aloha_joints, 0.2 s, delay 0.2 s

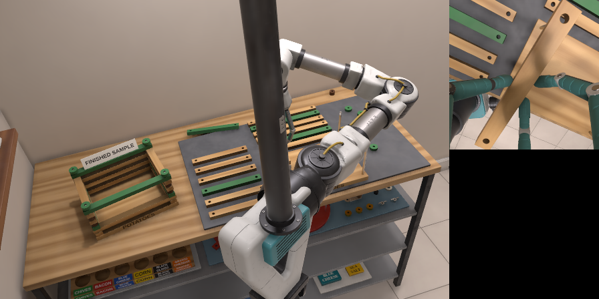R joints 107 96 -83 121 -81 107 -29, 318 -413 198, 0 0 -100, -57 -82 0, 29, tips 0 -23 200, 17 11 199, -16 10 200. Torso joints 312. Base. Camera -364 437 1144, 56 -50 -66, -73 -68 -11
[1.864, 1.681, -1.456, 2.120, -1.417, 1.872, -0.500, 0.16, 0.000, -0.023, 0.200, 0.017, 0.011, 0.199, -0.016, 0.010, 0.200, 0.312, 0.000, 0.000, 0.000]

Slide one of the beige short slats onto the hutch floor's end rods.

[1.859, 1.706, -1.459, 2.139, -1.414, 1.869, -0.558, 0.08, 0.000, -0.019, 0.198, 0.016, 0.008, 0.199, -0.015, 0.006, 0.199, 0.312, 0.000, 0.000, 0.000]
